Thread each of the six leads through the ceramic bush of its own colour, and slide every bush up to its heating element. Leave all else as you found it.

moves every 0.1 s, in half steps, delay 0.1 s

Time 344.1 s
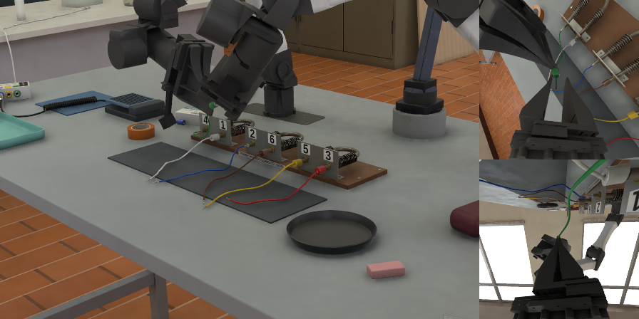C519 R484594580560534427573513567000 L485585579448573544577563486017

hold
hold
hold
hold
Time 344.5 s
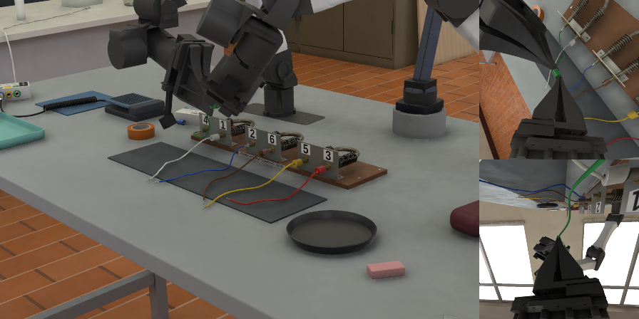C519 R484594580560534427573513567000 L485585579448573544577563486001

R490500500 L498488502
R482506488502502502500 L496496491500502500500
R471510474501502504500 L490506478501502496500
R461514460 L482510466
R453518452 L478522459
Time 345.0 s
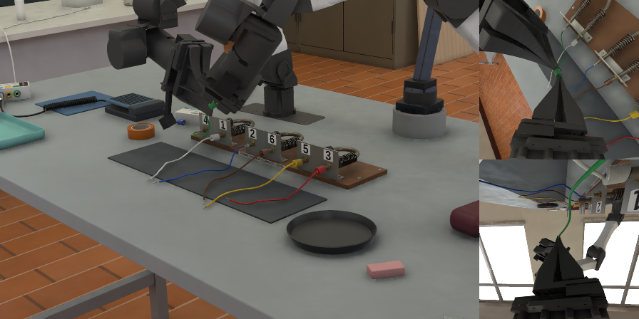C519 R483594579560534428573512567000 L483583578446572544575564486001

R455518452 L483532452504502491500
R460516455499500506512 L491530455
R470512465 L498522471
L505514485
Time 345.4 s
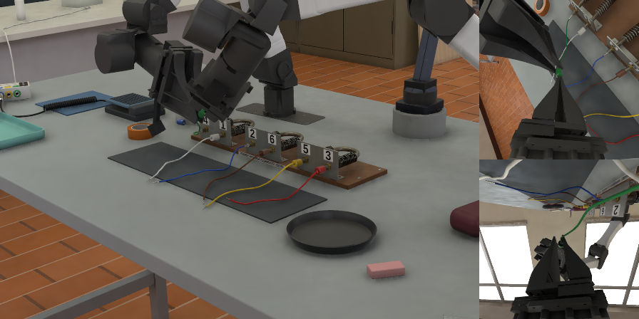C519 R478595573560534427574513567012 L480586571447573543576563487001

hold
R484504487501502504528
R482492490506506509500
R478482496512510511500
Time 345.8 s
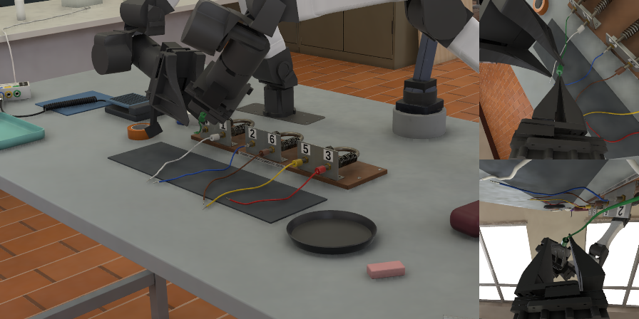C519 R478596573560534427574513566040 L480586571448573544577563486001

R479482502525514509500
R484484509535516507500 L501506494502504498500
R484494511544518505500 L497486493500510512500
R485510513553520499500 L494464491499516526500
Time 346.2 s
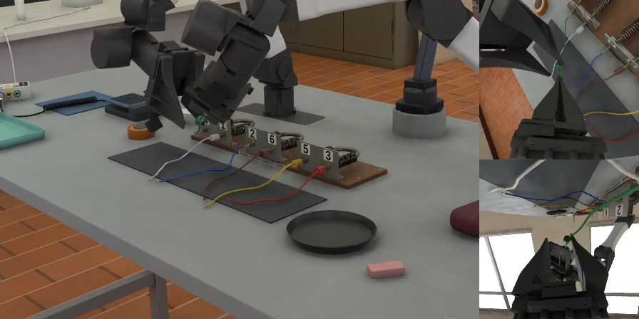C519 R476596573555543429577505563040 L480585571448573544576563486001

R486520520560522496500 L492456488496524538500
R485524524564524495500 L491454486494532548500
R482528527566526495500 L487466485496536552500
R483532531569530493500 L481472484495540554500
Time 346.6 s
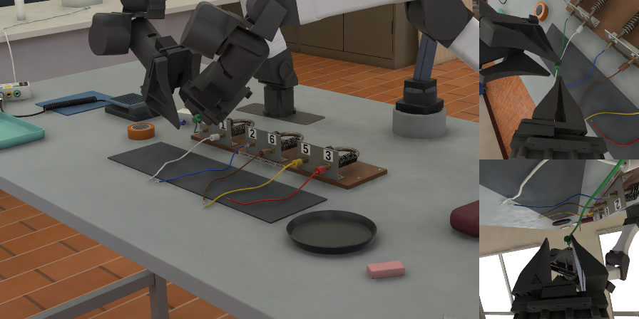C519 R474596574550558436583491556040 L480585571445567549567571478001

R485532536568534497500 L478466487494542558500
R481526535567536501500 L480464488494544558500
R475524534566538507500 L481466484495540554500
R471522531565540509500 L480470478496534548500
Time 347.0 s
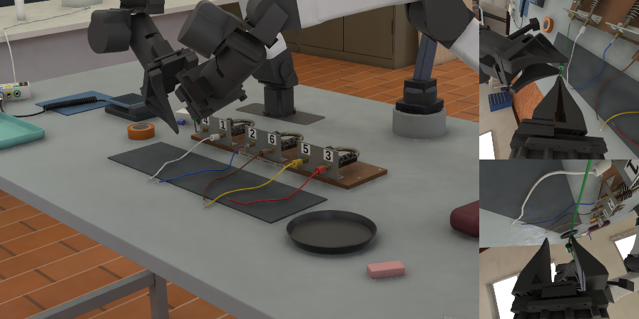C519 R473599577544571445588478543040 L479582571442558557548581467001

R469522531563540511500 L484476476496524538500
R469520532563540513500
R469516532560542516500
R475504534556542517500 L486478477500506518500
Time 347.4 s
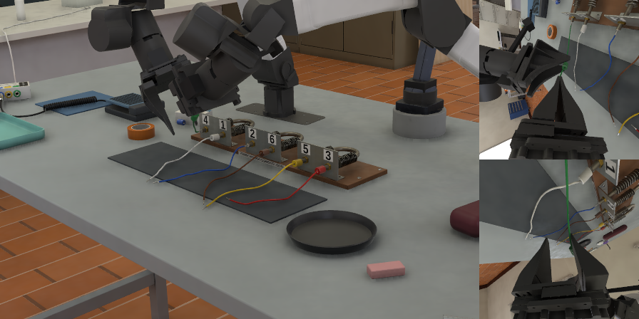C519 R471600580533585460594472519040 L478581571442552563534586461001

R484482540551544522500
R489460543545544528500
R493450545545546531500
R498444549544546533500
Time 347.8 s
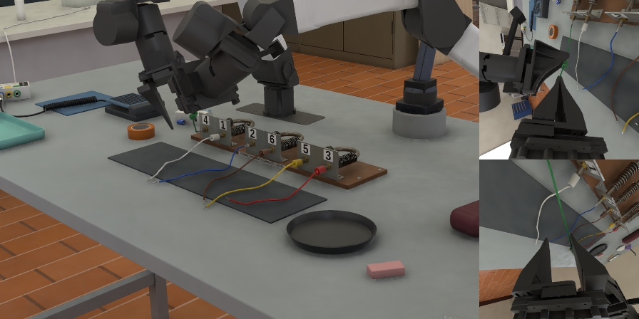C519 R471598583522594473597477498040 L478581571442551564532586460001

R507452558544546533500
R517466567547546530500
R523480568543544527500
R524488562538538522500
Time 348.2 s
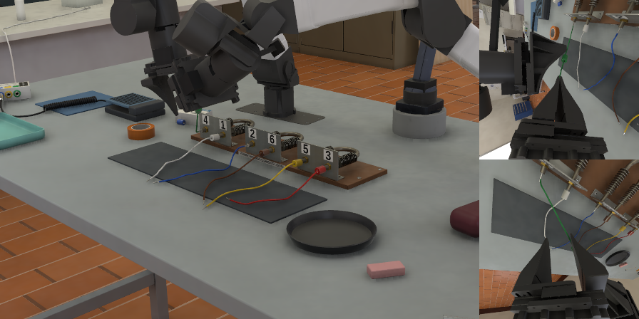C519 R473594588507599489597491478040 L478580571442550564531587461001

R520490551529530518500
hold
R506488530
hold
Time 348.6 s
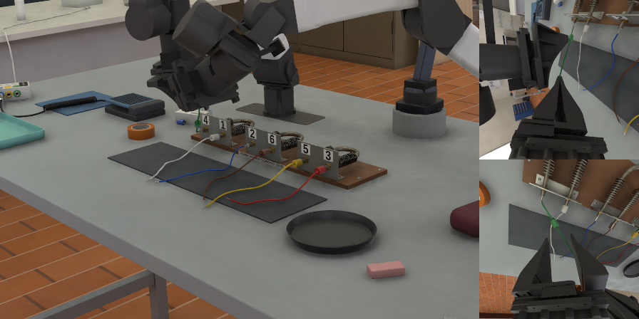C519 R475594592501600499594499467040 L478580571442550565531587461001

hold
hold
hold
hold
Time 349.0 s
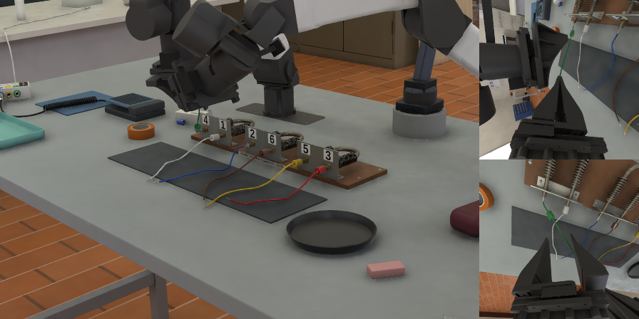C519 R475594593500600500594500466040 L478580571442550565531587461001

hold
hold
hold
hold
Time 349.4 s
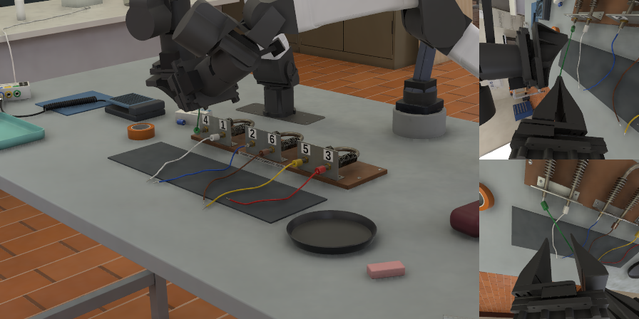C519 R475594593500600500594500466040 L478580571442550565531587461001

hold
R502502509499496504492 L492518480505498503500
R500514502495492505500 L498538479511500498500
R502532502493488505500 L500552471517498497500
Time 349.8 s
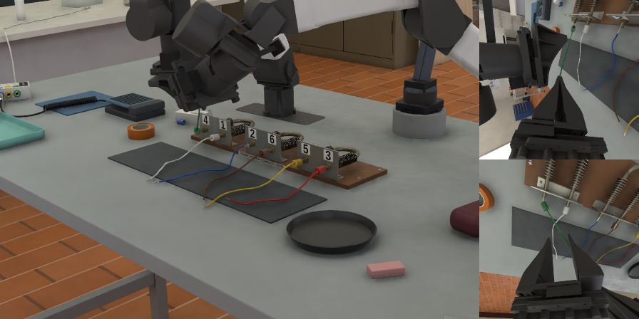C519 R476595593500600501594500466032 L478580571442549565530587461001

R502546498491486504500 L504560460519498496500
R503554496491484504500 L501558453521496498500
R506556493489484504500 L499548455522498502500
R506558491489484502500 L496544460522498504500
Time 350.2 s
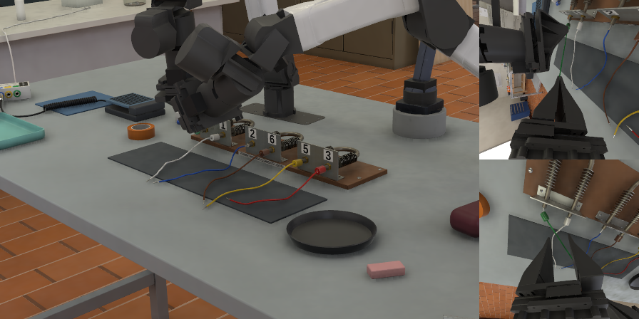C519 R477603596501600503595499470032 L479587567443546568532589468001

R502554490492488500476 L494542460519498506500
R487540481492504500500 L482532460517496507500
R472524476494524499500 L471522463514496511500
R466520485501540496497 L459518469512498511500
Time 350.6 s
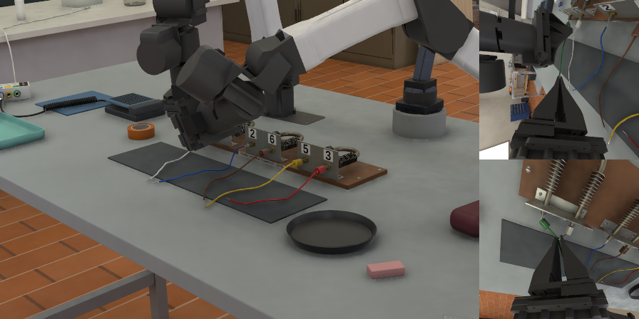C519 R477608597501600502596499472006 L479591566443540572531591474001

R464520495506552493500 L451516472512496511500
R462516505508558491507 L443514478512496511500
R465514511510558492500 L446512487512498511500
R464514515512558492500 L448516496513498509500
